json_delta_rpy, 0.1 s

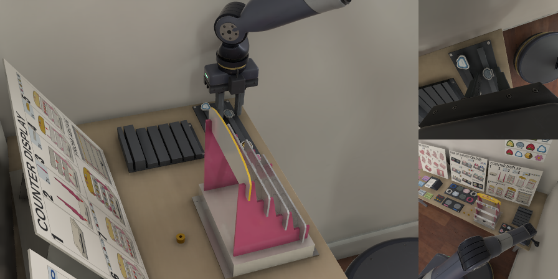R 580 -276 20, 0 0 -100, -99 -13 0, 32. Base. Camera 827 705 788, -15 -75 -65, -98 18 3

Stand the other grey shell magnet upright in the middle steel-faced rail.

{"arm": {"grip": 0.18}}
